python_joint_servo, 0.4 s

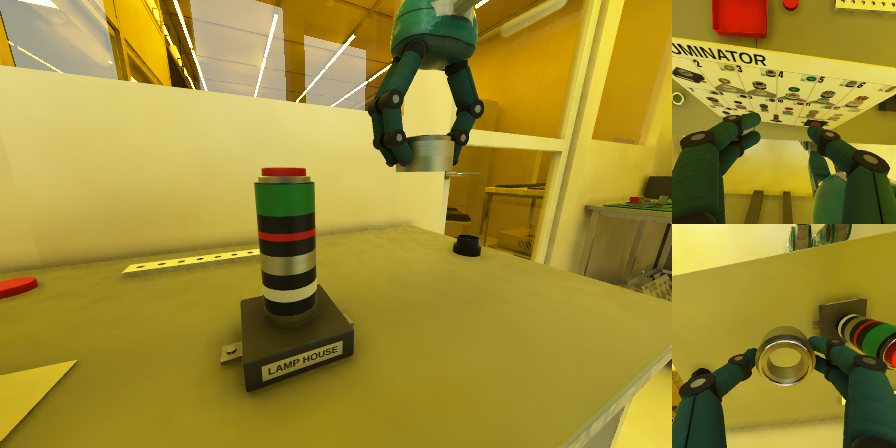R joints 122 84 -85 120 114 -91 -22, 391 -236 218, 0 -1 -100, 11 99 -1, 52, tips 0 -34 145, 12 34 147, -12 35 146. L joints 125 106 -72 125 -65 99 -41, 359 330 305, 24 0 -97, 0 -100 0, 51, tips 0 35 145, 12 -33 146, -12 -34 146. Torso joints 449. Base. Camera 191 -38 194, 89 -39 -22, -40 -91 0
right.servo_j([2.136, 1.472, -1.476, 2.097, 1.998, -1.582, -0.388])
right.gripper.move(0.052)
right.move_thumb(0.000, -0.034, 0.145)
right.move_index(0.012, 0.034, 0.147)
right.move_middle(-0.012, 0.035, 0.146)
left.servo_j([2.185, 1.856, -1.258, 2.174, -1.139, 1.721, -0.717])
left.gripper.move(0.051)
left.move_thumb(0.000, 0.035, 0.145)
left.move_index(0.012, -0.033, 0.146)
left.move_middle(-0.012, -0.034, 0.146)
torso.move(0.449)
base.move(0.000, 0.000, 0.000)

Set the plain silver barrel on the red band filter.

right.servo_j([2.195, 1.177, -1.414, 1.892, 2.040, -1.631, -0.737])
right.gripper.move(0.037)
right.move_thumb(0.000, -0.019, 0.141)
right.move_index(0.012, 0.021, 0.144)
right.move_middle(-0.012, 0.021, 0.144)
left.servo_j([2.186, 1.856, -1.258, 2.174, -1.138, 1.720, -0.718])
left.gripper.move(0.052)
left.move_index(0.012, -0.034, 0.146)
left.move_middle(-0.012, -0.035, 0.146)
